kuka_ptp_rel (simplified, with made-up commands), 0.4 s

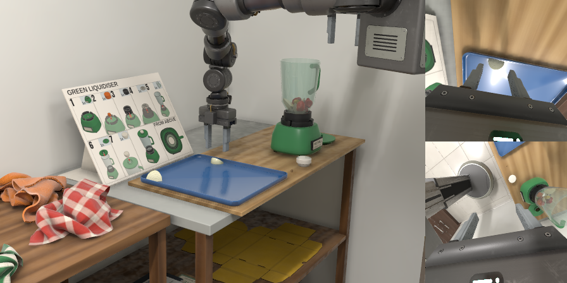R joints 128 -7 -97 120 -60 27 121, 320 40 405, 0 0 -100, 98 17 0, 82. L joints 85 28 -126 75 -52 5 75, 566 304 71, 0 0 -100, -92 -40 0, 55. Torso joints 921. Camera -840 1143 534, 83 -49 -26, -50 -86 1

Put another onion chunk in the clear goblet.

R: PTP_REL {A1 -0.02, A2 0.00, A3 -0.05, A4 -0.09, A5 -0.01, A6 0.03, A7 -0.10}
L: PTP_REL {A1 -1.93, A2 -0.80, A3 -0.09, A4 -2.30, A5 1.09, A6 -0.06, A7 -0.88}
